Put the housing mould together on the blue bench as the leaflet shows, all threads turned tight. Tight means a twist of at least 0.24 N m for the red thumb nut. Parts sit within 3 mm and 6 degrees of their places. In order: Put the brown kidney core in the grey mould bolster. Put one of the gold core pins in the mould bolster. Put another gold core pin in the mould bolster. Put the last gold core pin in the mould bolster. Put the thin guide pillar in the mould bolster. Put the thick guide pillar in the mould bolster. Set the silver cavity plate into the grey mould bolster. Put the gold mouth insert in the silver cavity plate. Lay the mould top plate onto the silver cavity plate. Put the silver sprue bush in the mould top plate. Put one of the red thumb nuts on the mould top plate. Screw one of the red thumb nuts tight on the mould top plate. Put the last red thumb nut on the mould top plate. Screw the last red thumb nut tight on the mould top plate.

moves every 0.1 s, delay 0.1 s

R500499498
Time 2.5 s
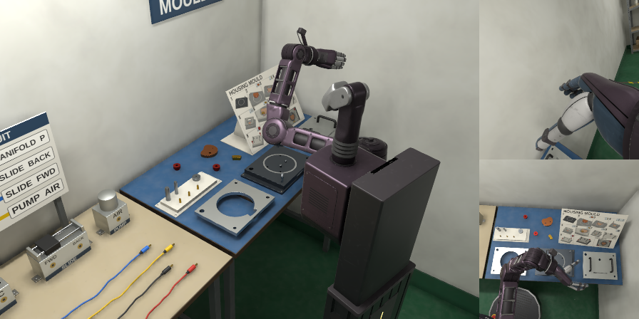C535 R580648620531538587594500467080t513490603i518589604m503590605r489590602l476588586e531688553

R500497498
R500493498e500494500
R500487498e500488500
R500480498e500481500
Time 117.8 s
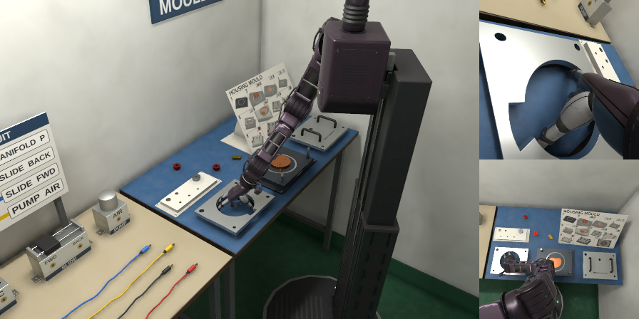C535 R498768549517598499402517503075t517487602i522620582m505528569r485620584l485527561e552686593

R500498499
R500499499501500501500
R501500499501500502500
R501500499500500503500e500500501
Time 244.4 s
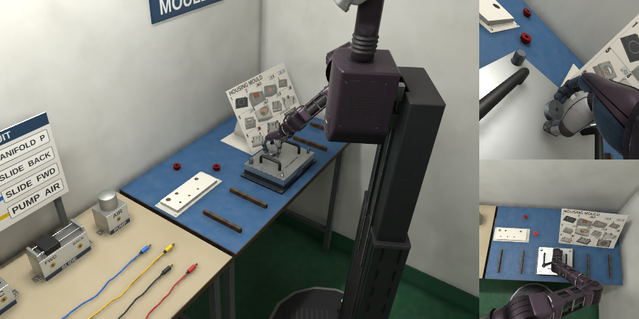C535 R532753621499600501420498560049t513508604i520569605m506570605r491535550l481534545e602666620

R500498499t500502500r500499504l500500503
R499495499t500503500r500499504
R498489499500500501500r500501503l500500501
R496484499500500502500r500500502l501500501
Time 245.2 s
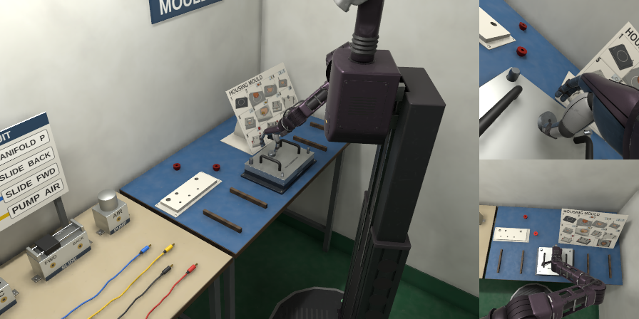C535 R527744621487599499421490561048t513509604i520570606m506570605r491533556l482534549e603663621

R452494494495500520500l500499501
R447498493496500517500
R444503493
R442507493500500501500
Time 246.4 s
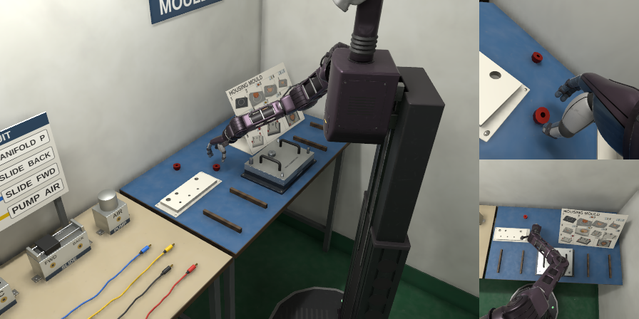C535 R475755615498600500420499560048t513509604i520570606m506570605r491533556l482533550e555683606

hold
R501499499
hold
R501501499
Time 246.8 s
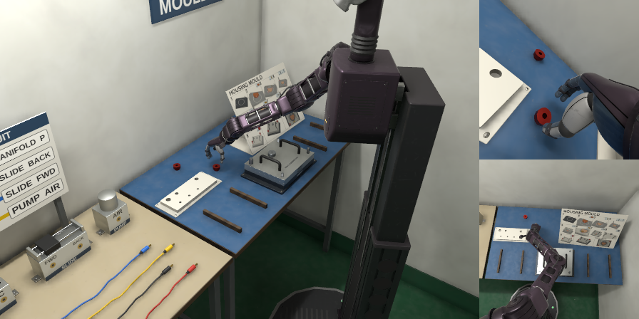C535 R474756615500600500420500560048t513509604i520570606m506570605r491533556l482533550e555683606

R501505499
R502510499
R502515499
R502517498
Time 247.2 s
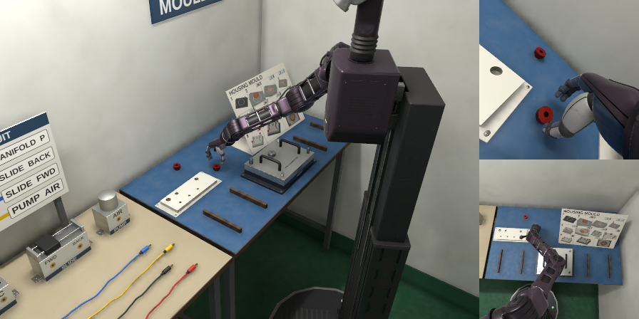C535 R475759615500600500420500560048t513509604i520570606m506570605r491533556l482533550e554684604

R501516498
R501513499500499499500
R500508500
R500504499501500500500
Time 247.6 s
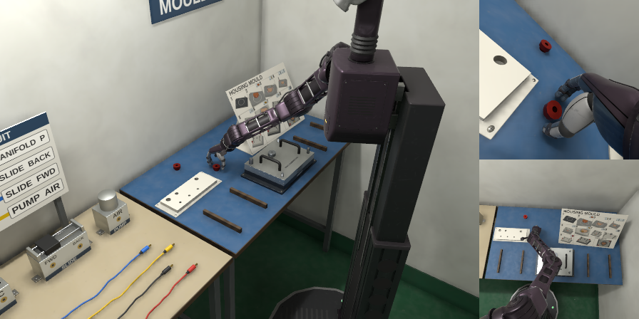C535 R475765615500600500420500560048t513509604i520570606m506570605r491533556l482533550e552686600

hold
R501500499
hold
hold
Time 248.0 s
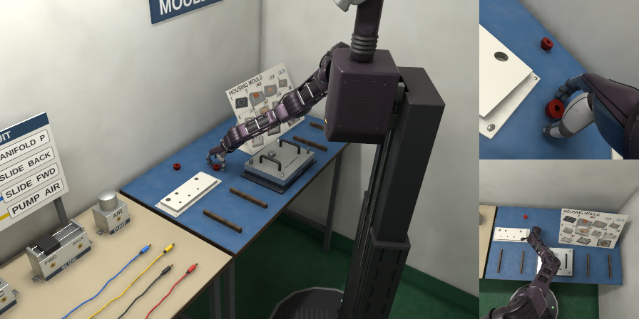C535 R475766615500600501420500560048t513509604i520570606m506570605r491533556l482533550e551686600

hold
Rt500505500i500496499m500495500
Ri500496499
Rt500505500i500495500m500495500
Rt500504500i500496500m500495500
Rt500504500i500496500m500495500
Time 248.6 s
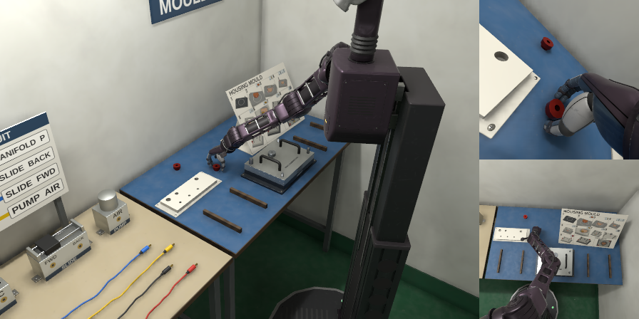C535 R475766615500600501420500560038t513514604i520565605m506565605r491533556l482533550e551686600

Rt500504500i500496500m500496500
Rt500504500i500496500m500496500
Rt500504500i500496500m500496500
Rt500504500i500496500m500496500
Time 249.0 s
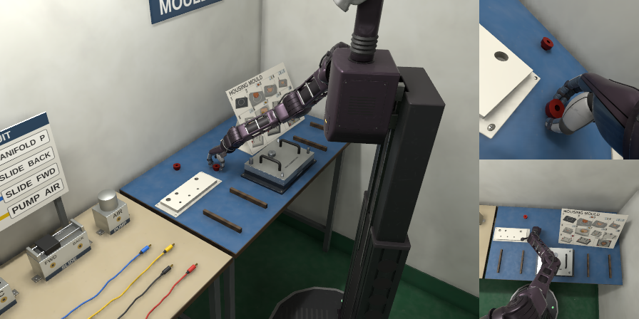C535 R475766615500600501420500560029t513518604i519560605m506559605r491533556l482533550e551686600

Rt500501500i500496500m500495500
Rt500506499i500498500m499497499
Rt502523493i499491497m499490496r500500498l500500498
Rt504538483i498484494m499484492l501500498
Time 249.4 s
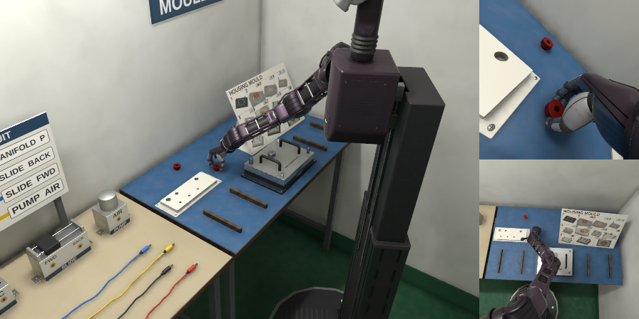C535 R475766615500600501420500560025t513519604i520558605m505557605r491533556l482533550e551686600

Rt505540480i498480493m499481491r500500497
Ri498478492m499480491l501501498
R501495499500499500500r500500497
R501490499500498500500i496477491l500500498
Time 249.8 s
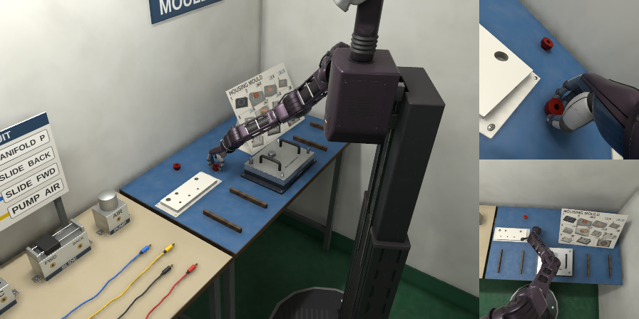C535 R475765615500600501420500560018t514524604i523558605m501552603r492533552l482534547e552686600

R504482498500495500500i494476491m504486493r500500498l500500498
R507474496500492500500t503535481i493473489m504489494r500500498
R512466494500487500500
R517463491500484500500t505534481i495467486m500494498r500501498l500501498e523474535
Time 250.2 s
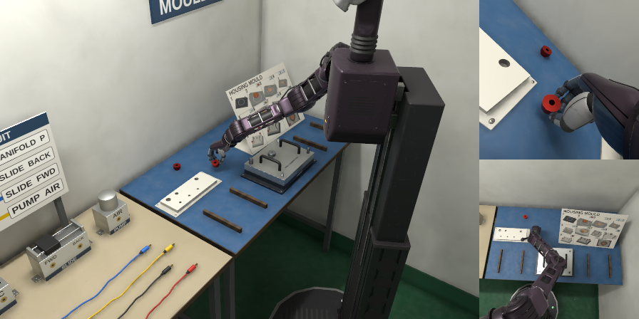C535 R477756614500600501414500550000t514543597i516547602m505542599r492533550l482534545e558682609

R522463489499482500500t503519489i501486495m499491497e525469535
R527466487499481499500t498488508i504505503m500505506r500500506l500499505
R520477490499487499500t498489507i501503503m500503505
R509491494500494500500t498492506i501500502m500502504
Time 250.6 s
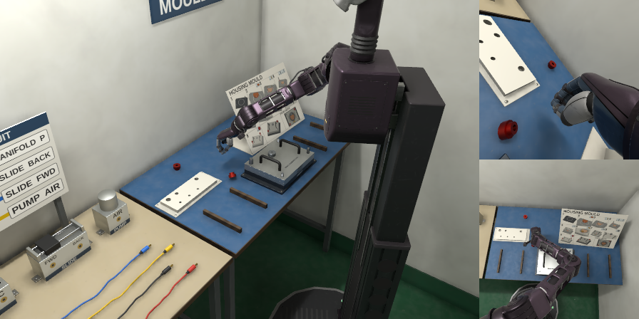C535 R487742610500600501404500529000t514538602i520550605m505544604r492533554l482533548e568671620

Rt499498503i500497501m500498502
Rt500503501i500495500m500497500
Ri500494500
Rt500508497i499495498m500497498
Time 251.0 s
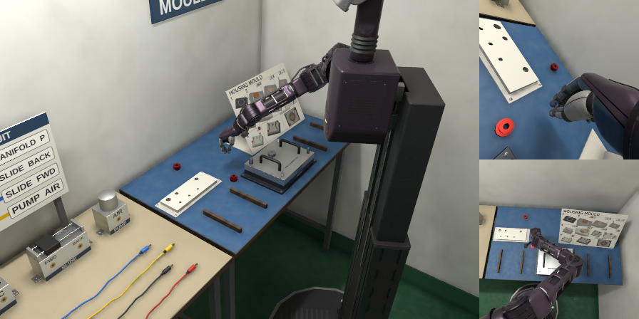C535 R487742609500600501404500528000t513536605i520546606m505543606r492533555l482533550e568670621

Rt500506498i499500499m500497498
Rt499493501i500512502m499492491
Rt499474503i498527503m498488478
Rt498463501i496537500m499491466
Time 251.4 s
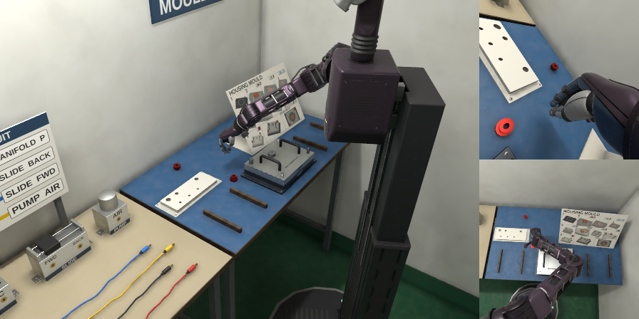C535 R487742609500600501404500528005t513528606i520557608m504536596r492533555l482533550e568670621

Rt500466499i494530497m500499469
Rt501476496i496519495m502505480
Rt501485496i497508497
Rt500492498
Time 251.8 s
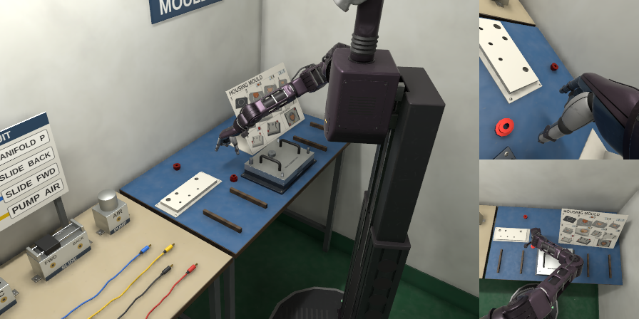C535 R487742609500600501404500528055t513493604i514586605m505536563r492533555l482533550e568670621

Rm500501499
R501500497502500500500t500515501i499489500
R503500493505499499500i499488500
R506501487509497497500t500514501i500489500
